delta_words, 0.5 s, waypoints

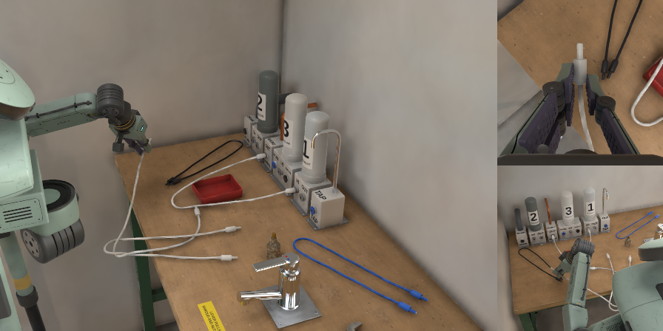R -305 804 1462, 19 83 52, 94 0 -34, 13. Base. Camera 949, 0 51 86, 100 -1 0

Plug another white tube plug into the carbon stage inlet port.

R right 0 close 13 B539548500
